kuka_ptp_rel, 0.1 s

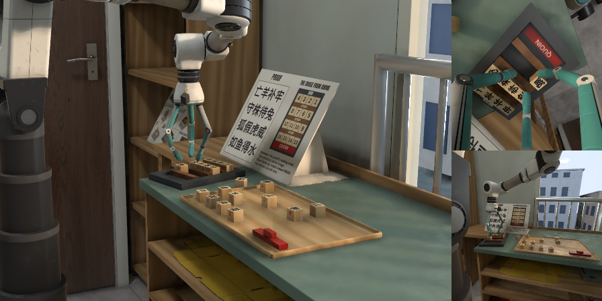R joints 81 6 -106 74 -95 70 136, 490 121 845, 1 1 -100, -41 91 1, 42, tips 0 -27 200, 24 13 200, -24 13 200. Torso joints 434. Base. Camera -399 -1488 1267, 52 83 -22, 85 -53 0

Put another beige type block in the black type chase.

PTP_REL {A1 0.50, A2 1.78, A3 -0.60, A4 0.43, A5 0.72, A6 -0.35, A7 -11.97}
GRIP(41.8)
